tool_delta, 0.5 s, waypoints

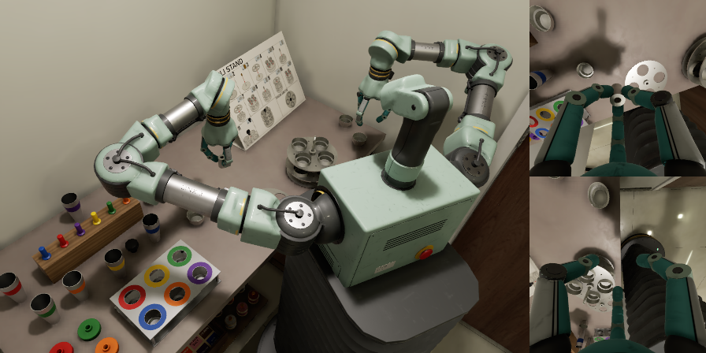R 363 754 1013, 0 100 -1, 32 -1 -95, 62, tips 0 -39 146, 34 19 147, -34 19 147. L -89 750 793, 1 99 10, 52 -9 85, 15, tips 0 15 146, 13 -8 146, -15 -8 146. Base. Camera 969, 3 72 70, 100 -4 0

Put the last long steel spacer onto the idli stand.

R501500500500500500499t500500500i500500500m500500500 L398683520500500500485t500489495i486508492m517510489 B500500500
